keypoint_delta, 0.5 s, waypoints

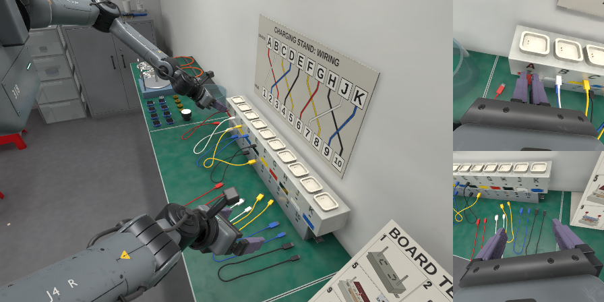R 35 517 385, 58 64 50, 65 0 -76, 94. L -13 587 1052, 72 64 27, 35 0 -94, 12. Base. Camera 713, 0 61 79, 100 -1 0

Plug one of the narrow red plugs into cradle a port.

R500499500 L517499506496500510504500488 B500500500
